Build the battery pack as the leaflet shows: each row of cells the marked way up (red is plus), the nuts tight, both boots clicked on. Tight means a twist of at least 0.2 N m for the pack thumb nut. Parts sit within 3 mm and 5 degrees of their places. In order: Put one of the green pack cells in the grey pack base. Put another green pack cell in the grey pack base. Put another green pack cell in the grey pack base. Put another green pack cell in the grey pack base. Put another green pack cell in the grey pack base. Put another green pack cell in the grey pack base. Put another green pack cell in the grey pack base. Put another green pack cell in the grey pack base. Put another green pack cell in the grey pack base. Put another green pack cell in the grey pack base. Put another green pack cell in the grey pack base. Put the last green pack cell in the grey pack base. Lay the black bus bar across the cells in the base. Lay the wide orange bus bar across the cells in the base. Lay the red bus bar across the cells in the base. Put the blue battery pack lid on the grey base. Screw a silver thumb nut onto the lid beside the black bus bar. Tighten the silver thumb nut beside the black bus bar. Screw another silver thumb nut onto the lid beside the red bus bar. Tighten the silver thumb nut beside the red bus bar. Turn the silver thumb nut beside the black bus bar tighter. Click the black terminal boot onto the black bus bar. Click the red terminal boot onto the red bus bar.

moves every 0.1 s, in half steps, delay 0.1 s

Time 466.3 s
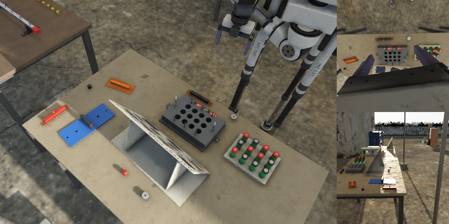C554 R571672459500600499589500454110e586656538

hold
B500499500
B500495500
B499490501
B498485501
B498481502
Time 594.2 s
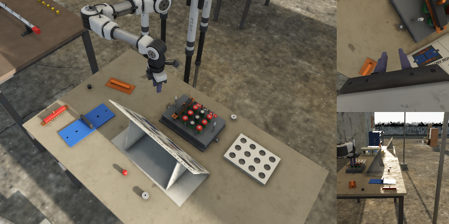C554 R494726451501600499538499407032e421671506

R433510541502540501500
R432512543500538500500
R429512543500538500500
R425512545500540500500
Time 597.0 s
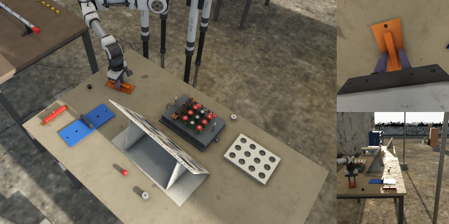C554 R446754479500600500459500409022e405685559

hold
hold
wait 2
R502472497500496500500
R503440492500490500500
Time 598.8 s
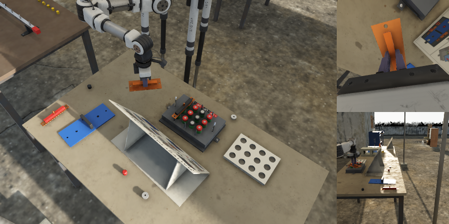C554 R486722451500600500522500402015e420669509

R592492447500458500500
R596494445500460500500
R600496443498462499500
R603498440498462499500
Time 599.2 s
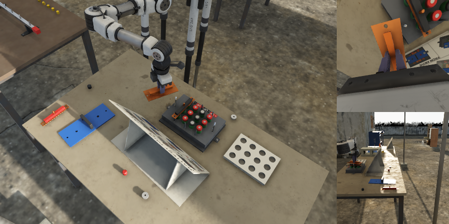C554 R506721440500600501549501413015e435668492

R605500439497464501500
R604506441497468501500
R601520441498472499500
R592536447500476500500
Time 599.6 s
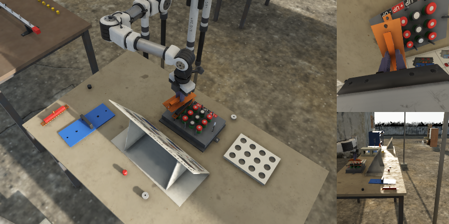C554 R527721428500600500568500427015e454669478

R565550462500482500500
R535552478498488499500
R510538492498494499500
hold
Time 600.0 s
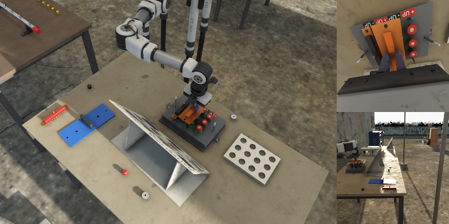C554 R539731422500600500576500436015e464674473

hold
hold
hold
R500502500
R500506500
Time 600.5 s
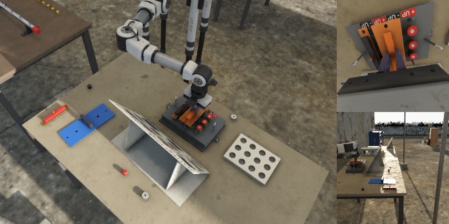C554 R539732422500600500577500436015e464674473

R500510500501500498500e497512501
R499510502e497512501
R499508502e497508501
R500508500e500504500
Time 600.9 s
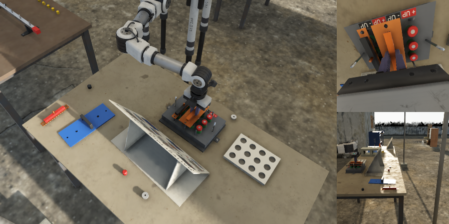C554 R539734422501600501577499436015e464676473

R500506500e501508498
R500510500e500506500
R500506500500500500514e500500500
R500506500500500500513e500504500
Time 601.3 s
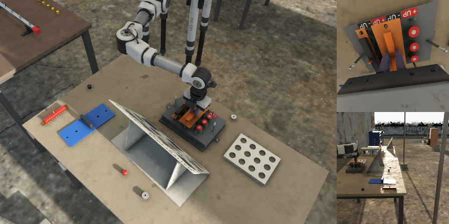C554 R539736422501600500577499436015e464677473

hold
hold
hold
hold
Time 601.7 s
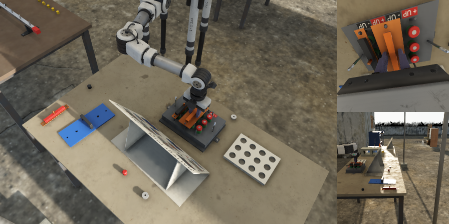C554 R539736422501600500577499436028e464677473

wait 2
R499474502500504500504
R491448503500508500500
R463440515500518500500
R430452527500530500500
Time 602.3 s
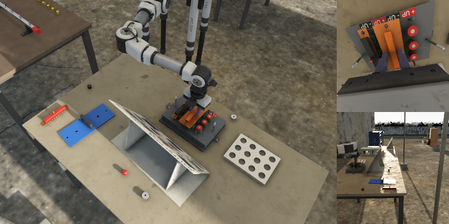C554 R538729422501600500574499433032e461673474

R403472538500540500500
R389488540500546500500
R385500540502552501500
R385504537502556501500
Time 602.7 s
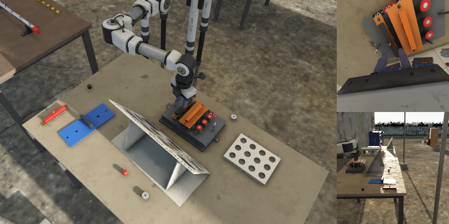C554 R521724429501600499556499417032e447671482

R382506533502562501500
R380506529503566499500
R379508523503572499500e432508574
R379510521500576500500
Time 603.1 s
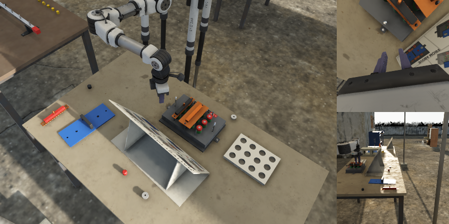C554 R494725436501600500511500401032e426670500

R380512519500582500500
R379512516502584501500
R380512512502588501500
R379512509501590503500
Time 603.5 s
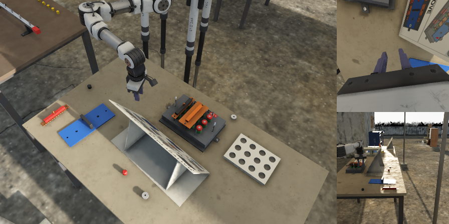C554 R473727439502600500462500408032e418671512

R378514508501590503500
R379514506500588500500
R378516503500586500500
R378518503500582500500
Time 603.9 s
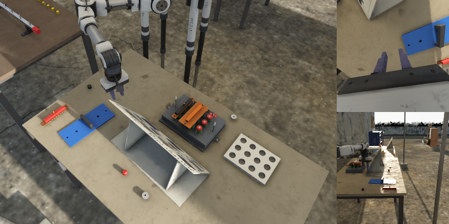C554 R445730440501600499411501455032e411671526

R380518502502578501500
R378516501502574501500e492512522
R379516499501568503500e495516511
R380518497499562502500e497516505
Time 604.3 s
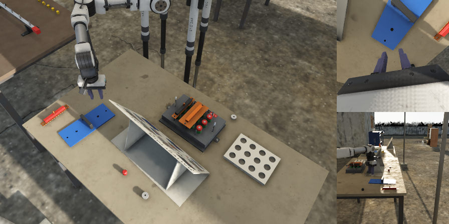C554 R420734440501600500400501508032e409674531

R380518495499556502500
R380520495500552500500
R379520492501546503500
R386522492501542503500
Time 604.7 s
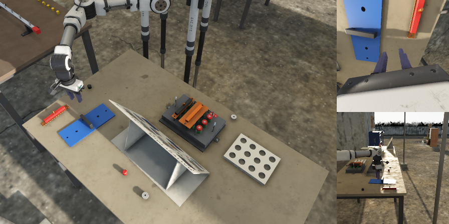C554 R396738439502600500411502546032e410676528

R414532494501532503500
R449540496499522502500
R479528495499510502500
R494510498
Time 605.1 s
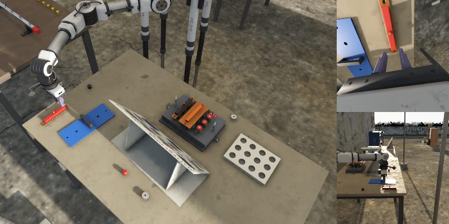C554 R380745438501600500423501563032e412680523

hold
hold
hold
R501512496
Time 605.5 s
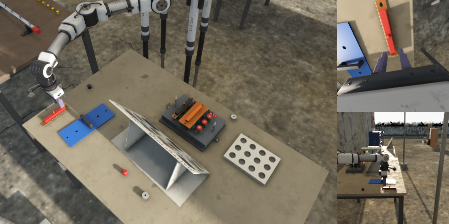C554 R380745438501600500423501563032e412680523

R500522493
R500534493
R499536497
R500532500
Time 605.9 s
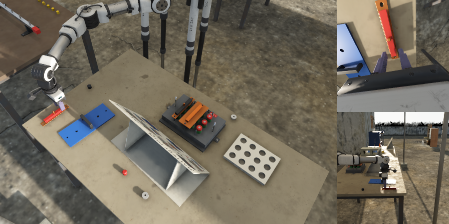C554 R380750437501600500423501563032e412682522

R500524500
R500512500
hold
hold
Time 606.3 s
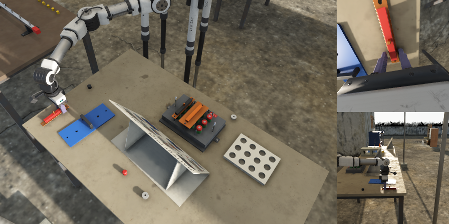C554 R380754437501600500423501563032e413685521

R500498500500500500468
hold
hold
hold
hold
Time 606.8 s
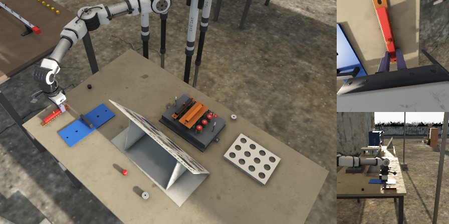C554 R380754437501600500423501563015e413685521

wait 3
R508478503
R522456510
R552444524
R583452538
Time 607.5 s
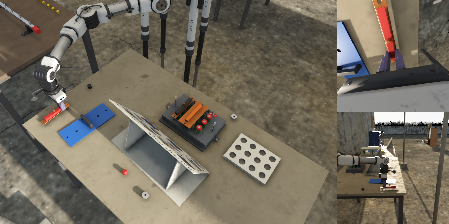C554 R382750438500600500423500563015e412682523

R602458542
R611460540
R614462535
R615464531
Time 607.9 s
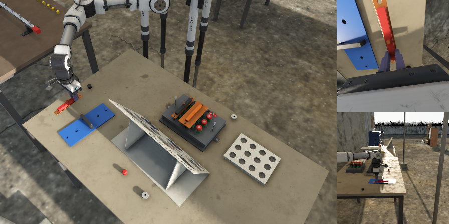C554 R400741446500600499423500563015e407676536

R615468526
R616470522
R618470516
R620470510e505486482
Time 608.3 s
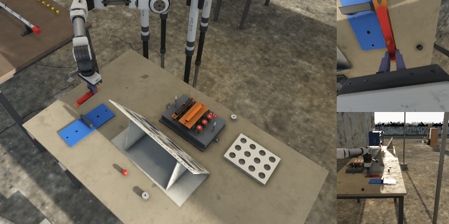C554 R426733452500600500423500563015e407669541

R621474504e508490467
R622476499
R621478494
R621478491
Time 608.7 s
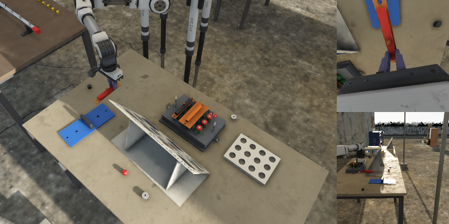C554 R447728453500600500423500563015e408668535

R620480485
R619482483500502500500
R619486480
R618486474
